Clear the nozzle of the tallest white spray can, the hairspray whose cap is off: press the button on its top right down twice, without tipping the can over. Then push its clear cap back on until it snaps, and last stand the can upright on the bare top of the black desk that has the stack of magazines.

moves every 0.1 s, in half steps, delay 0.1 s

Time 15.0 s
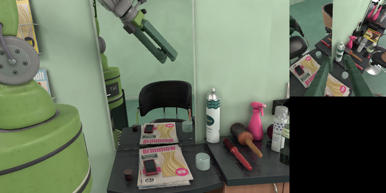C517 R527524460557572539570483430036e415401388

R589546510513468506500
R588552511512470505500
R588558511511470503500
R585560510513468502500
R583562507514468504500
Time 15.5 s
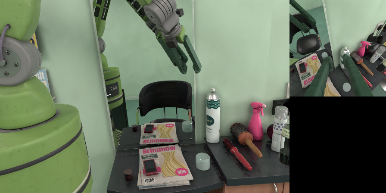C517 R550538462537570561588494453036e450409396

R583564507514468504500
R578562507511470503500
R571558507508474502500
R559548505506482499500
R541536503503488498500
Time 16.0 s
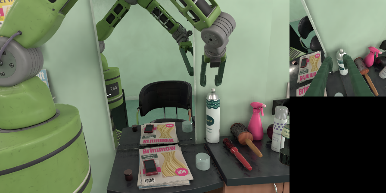C517 R571555464514565574598501480036e486434394

R523520503501494497500
R510508501
hold
hold
R502500503502502499464
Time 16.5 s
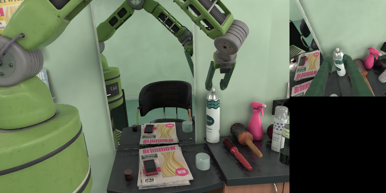C517 R575558464512564576599500484036e493442394

R504502519
R505504536500500500500
R512506563
R515506581
R514508582
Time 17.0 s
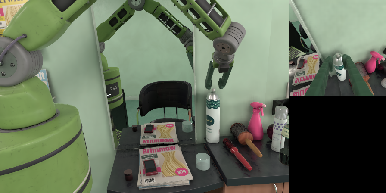C517 R577559475512564576599501484029e494444398

R511514570502500499482
R510520548
R505528525
R502530511
R499526503
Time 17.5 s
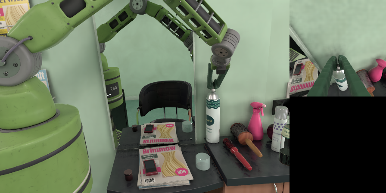C517 R580564488511564576599500485004e497451406

R500512500
R499498503498502501500
R499486503
R498482501
R500484500
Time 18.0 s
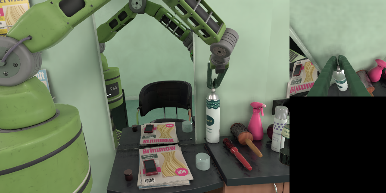C517 R580562488513564576599500484004e496450407

R500494500
R500510500
R500524500
R502530499
R500530500
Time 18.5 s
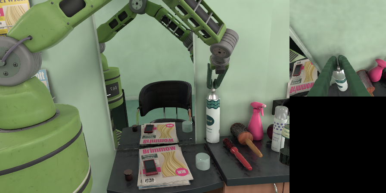C517 R580564489513564576599500484004e496451407

R499526498
R500526500
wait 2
R500510500
R499492498
R493476492
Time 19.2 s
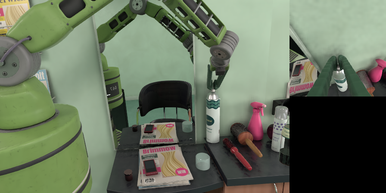C517 R580564488513563576599500484003e497451407

R486468480
R476476459
R465498437500500500540
R458524425498500501540
R457544423495502503540
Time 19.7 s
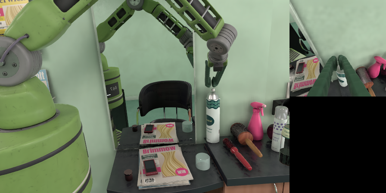C517 R575560480513564576599500483004e493443402

R461564430490506503540
R464578440489506504540
R470588448489508504540
R474594452489508504540
R474596455486508504540
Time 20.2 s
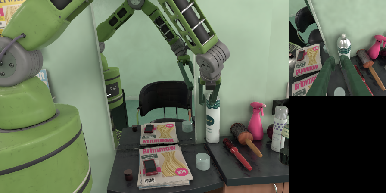C517 R564577462516569571597501478023e494443396

R474594455486510504540
R474594455486510504536
R475594454486510504500
R475594454486510504500
R475592454488510503500
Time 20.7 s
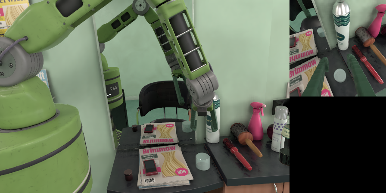C517 R557603450519577561595501469068e500453394

R476588456488510503500
R477582460488510503500
R482562469489508502500
R488542479494504501500
R496520489496502500500
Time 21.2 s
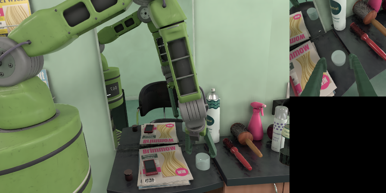C517 R551625439521583552592500461077e506464393

hold
hold
hold
R505516509500502500500
R508532518502504499500
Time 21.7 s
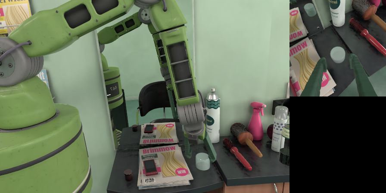C517 R551628437522584550592500461077e506466393

R512546528503506498500
R515554533503508498500
R514550531503508498500
R510538522503506498500
R506518510
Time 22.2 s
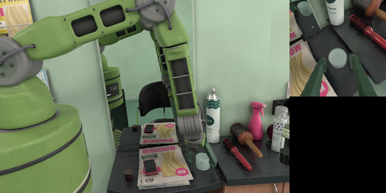C517 R554640445525583551590500456077e510478399

R502504503
hold
R500500500500502500474
R500500500
hold
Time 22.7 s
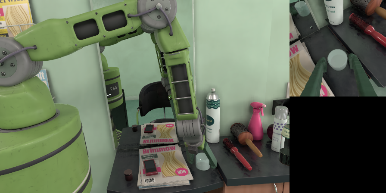C517 R554642446526582551589500454077e510481400

hold
hold
hold
hold
hold
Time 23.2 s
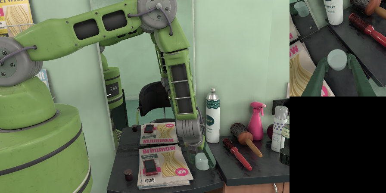C517 R554642446526582551589500454065e510481400

hold
hold
R500484500500496500500
R500464500500492500500
R502440503500490500500
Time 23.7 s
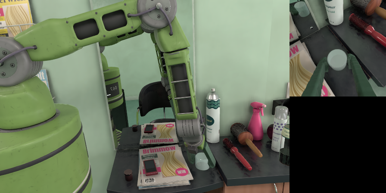C517 R554641446526582551589500455065e510480400

R505422509500490500500
R509410516503490501500
R514404524504490500500
R516402528506490499500
R517404529506490499500
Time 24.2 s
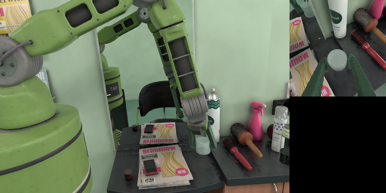C517 R556622448523581554592499462065e504463399

R517404529507492500500
R517404529507492500500
R518404527506492499500
R519402528506492499500
R519402528504492500500
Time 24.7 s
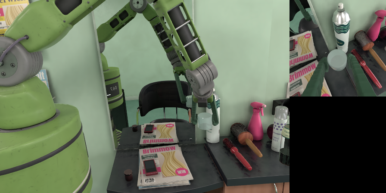C517 R561593457519578560595500470065e495447399

R517404529504492500500
R521406532506492499500
R524408537506492499500
R531418549506492499500
R538434561506490499500
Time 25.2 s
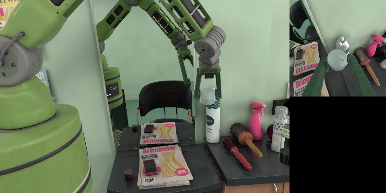C517 R567567465516575564597500476065e487436399

R545458569504492500500
R545482569503494501500
R537496555503496498500
R525500539
R513500518
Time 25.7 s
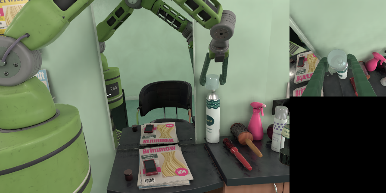C517 R578557482510574566599501484065e491443406

hold
hold
hold
R500508500494498501500
R501520502488498503500
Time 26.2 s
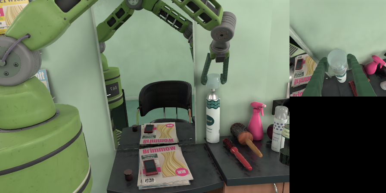C517 R579557484511573567599500483065e492444407

R503530505481500504500
R503536505480502502500
R501542502487502501500
R498546501495500499500
R500540500
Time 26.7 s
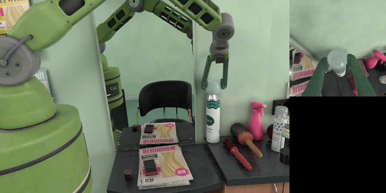C517 R579565485509582557599501484065e493448412

R502530499
R500526500
R500532500
R501532502
R501530502
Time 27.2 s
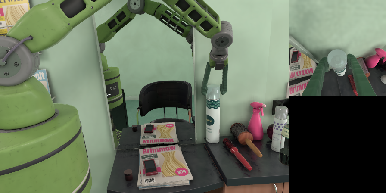C517 R579571485510581557599500484065e495451413

R501522502
R501512502
R501504502
R501498502
R500496500
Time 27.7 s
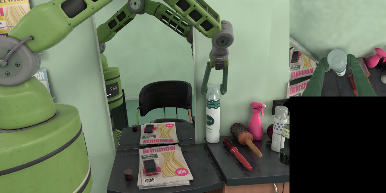C517 R579571485509582557599500484065e495451412

hold
hold
R502500499500500500514
R500504500500500500521
R500506500
hold
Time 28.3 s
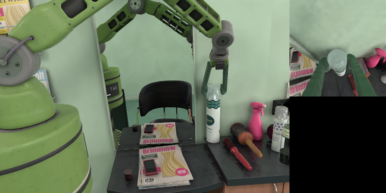C517 R580571485509582557599500484065e495451412

hold
hold
hold
hold
hold
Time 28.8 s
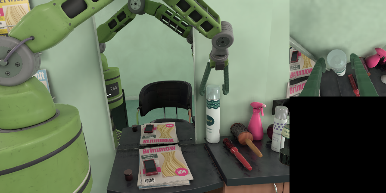C517 R580571485509582557599500484086e495451413

R500502500
R499508503504500500500
R500520504509500499500
R501536506515500498500
R501546509521500497500
R502550511525500495500
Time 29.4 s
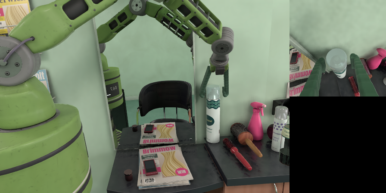C517 R580576486510578562599500484086e497454412

R503546510525500495490
R501538506521500497500
R500526504515502498500
R501512502
R500502500502500499500
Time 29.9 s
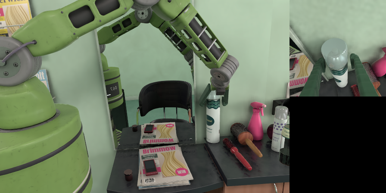C517 R580587488512565575599500484086e504465409

R500500500
R500500500500500500474
hold
hold
hold
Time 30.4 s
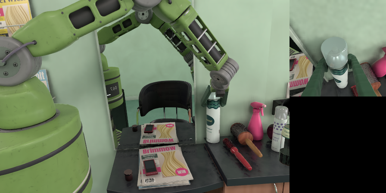C517 R580587488512564576599500484068e504466408

hold
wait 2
R500500500
hold
hold
R497484499
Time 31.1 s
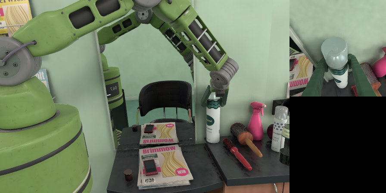C517 R580587488512564576599500484066e504466409

R490470494
R473466481
R451474464
R429486451
R415496443
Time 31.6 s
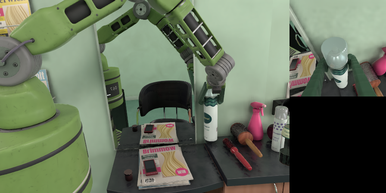C517 R574582484514564576599499483066e500457406

R416504445
R431514455
R457534470
R478550487
R491550496
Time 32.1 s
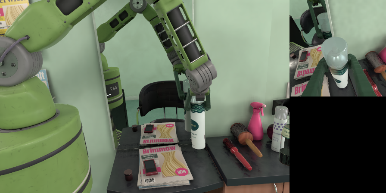C517 R556585472513564576599499483066e497449400

R498538497
R499524498
R499516498
R499510498
hold
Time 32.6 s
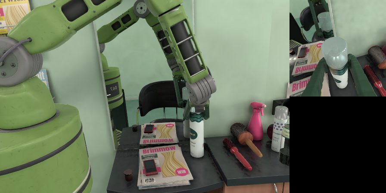C517 R555595471512564576599500484066e501457401

hold
hold
R500502500498500501520
hold
R500502500500500500500
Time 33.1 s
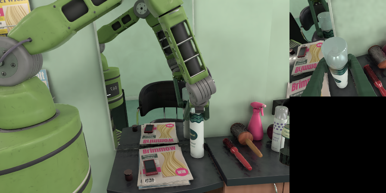C517 R555596471512564576599500484066e501457401

hold
hold
hold
hold
hold
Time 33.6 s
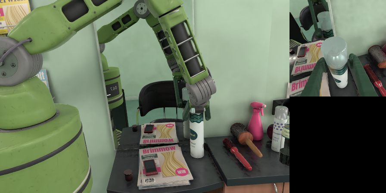C517 R555596471512564576599500484084e501457401

R499498498500500500524
R497488488
R495476473
R493460453
R491448438
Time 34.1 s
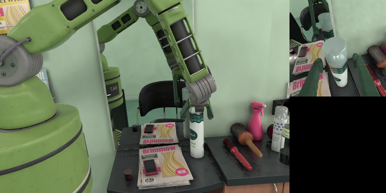C517 R554594470513564576599500484103e500455399

R487442431
R486444434
R490456448
R495472464
R499486482
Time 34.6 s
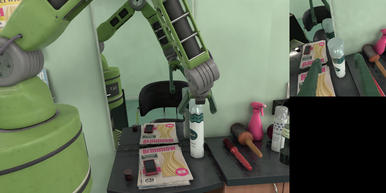C517 R551580452513564576599499483111e494442387

hold
hold
hold
hold
hold
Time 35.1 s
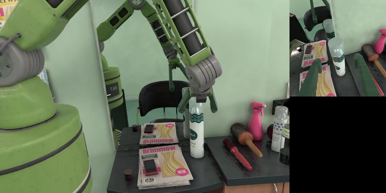C517 R551578449513564576599500484111e493441386

hold
hold
hold
hold
hold
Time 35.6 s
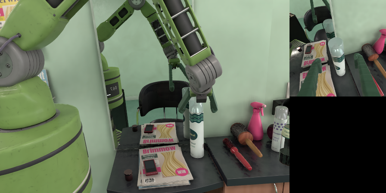C517 R551578449512564576599500484111e493441386

done
